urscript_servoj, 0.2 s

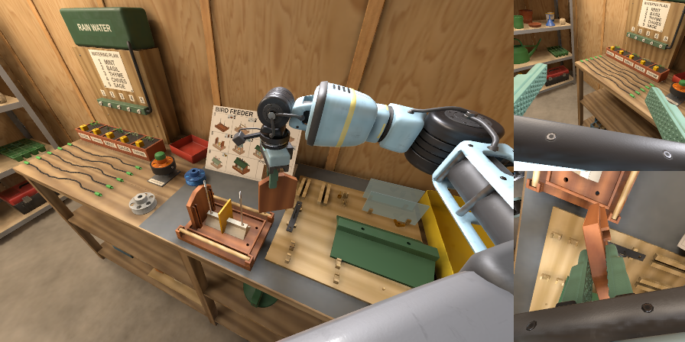R joints 103 36 -90 93 -86 93 -27, 487 -181 230, 1 0 -100, 100 -10 1, 16. L joints 2 40 74 139 -113 79 -6, 285 556 436, 98 19 -9, 17 -97 -16, 110. Torso joints 514. Base. Head -16 38. Camera 99 -24 592, 76 -22 -62, -28 -96 0
servoj([1.7986, 0.6261, -1.5647, 1.6218, -1.5087, 1.6165, -0.4770]) # right
rq_move(219) # right
servoj([0.0421, 0.6991, 1.2994, 2.4249, -1.9685, 1.3859, -0.1131]) # left
rq_move(0) # left
set_torso([0.514])
set_base([0.000, 0.000, 0.0000])
set_head([-0.2857, 0.6639])

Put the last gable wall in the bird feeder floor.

servoj([1.7911, 0.6001, -1.5576, 1.6346, -1.5080, 1.6171, -0.6044]) # right
rq_move(255) # right
